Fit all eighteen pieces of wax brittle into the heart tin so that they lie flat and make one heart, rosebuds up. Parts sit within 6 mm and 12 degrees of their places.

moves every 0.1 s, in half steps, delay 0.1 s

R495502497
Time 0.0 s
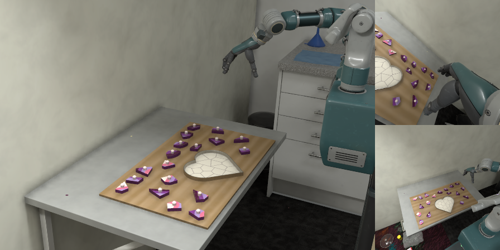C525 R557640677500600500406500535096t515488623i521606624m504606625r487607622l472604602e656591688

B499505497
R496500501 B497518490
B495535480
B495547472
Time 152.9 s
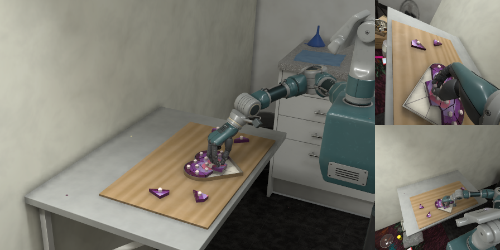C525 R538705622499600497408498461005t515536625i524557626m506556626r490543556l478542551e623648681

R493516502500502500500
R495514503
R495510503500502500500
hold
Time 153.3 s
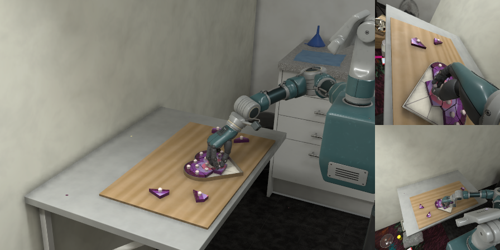C525 R538707622499600497408498462005t515537625i524557626m506556626r490543556l478542551e622649681

hold
hold
R498506501t500505498i499496499m500498499
R498508501t499500500i500499500m500499500
Rt500499500i500501500m500501500
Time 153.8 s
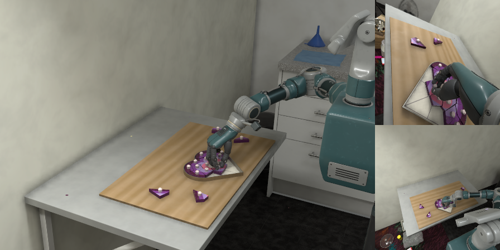C525 R538707622499600497408498462005t515537625i524557626m506556626r490543556l478542551e622649681

R496508501t500498500i500501500m500502500
Rt500497500i500502500m500503500
R496504501t500496500i500503500m500503500
R498496501t500492500i500507499m500508500r500498504l500499501
R498488501t500492500i499506499r500499503l500498505e526480505
R498478506t500496500i499503499m500504500r500498507l500499504
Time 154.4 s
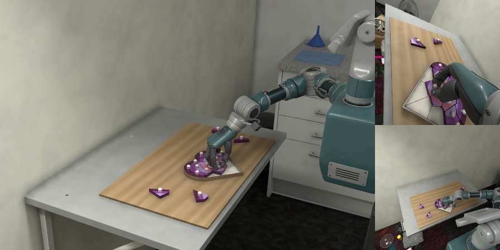C525 R538707622499600497408498462014t515532625i525562626m506561626r490543556l478541551e622649681

R502474515t499500500r500500504l500499503
R511478534t500502500r500500504l500500502
R520484557501502498500t500504500i500498500m500497500r500499504l501499504
R529494583502502499500t500504499i500499500m500498499
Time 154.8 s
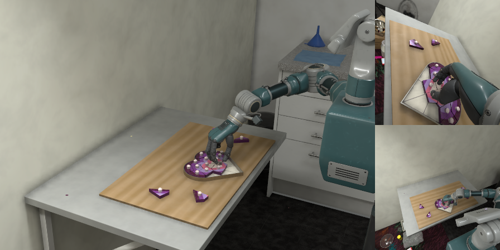C525 R540701627499600497407498462021t515529624i524565625m506565626r490542563l478540556e629645682

R537500601502502499500t501508498i500497499m500496498r500499500l501500500
R543504611502502499500t500501500i500501500m500499500r500500501l500500501
R542504613502504499500t500503500i500499500m500498500r500500499l501500500
R542504613t500505499i500497500m500497500r500500497l500501498
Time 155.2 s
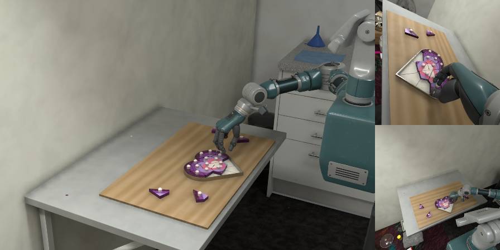C525 R549701647499600498407499464013t516534624i524563625m506562625r490540565l479539559e645644682

R542502613502504499500t500498500i500499500m500500501r500500501l500500501
R542502613i500499501m500501501
R541504610502502499500r500500502l500500502
R536510597502502499500m500501500
